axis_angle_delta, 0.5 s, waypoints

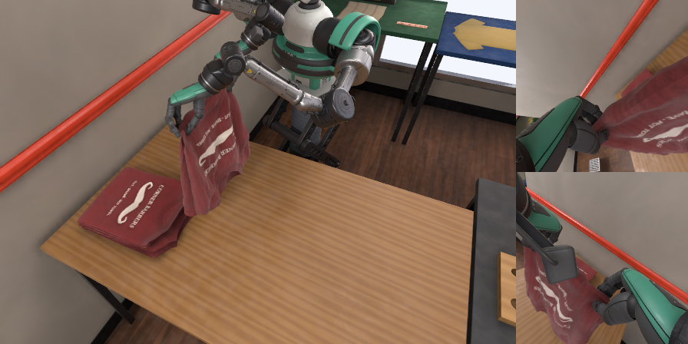R 456 71 1218, 26 11 -96, 62 -78 8, 4, tips 20 41 123, 25 60 126, 5 59 126, -13 53 122, -28 54 109. L 651 149 1215, 37 15 -92, -56 82 -9, 2, tips 17 -42 122, 24 -60 125, 3 -60 125, -13 -56 123, -27 -56 109. Base. Camera 932 746 1746, -44 -51 -74, -74 68 -3

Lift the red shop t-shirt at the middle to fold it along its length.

right position: 0.4 -4.8 0.0; rotation: -0.04 -0.02 -1.00 5.5; gripper: 0.0; thumb: 0.0 3.1 -1.7; index: -0.5 -2.2 -1.0; middle: 0.0 -1.0 -0.5; ring: 0.0 -0.1 0.0; little: 0.0 0.0 0.0
left position: 1.0 -6.9 0.0; rotation: -0.06 0.03 -1.00 5.6; gripper: 0.0; thumb: 0.3 -2.8 -1.5; index: -0.4 1.9 -0.8; middle: 0.1 1.0 -0.4; ring: 0.0 0.2 -0.1; little: 0.0 0.0 0.0
base: -0.1 0.3 5.3
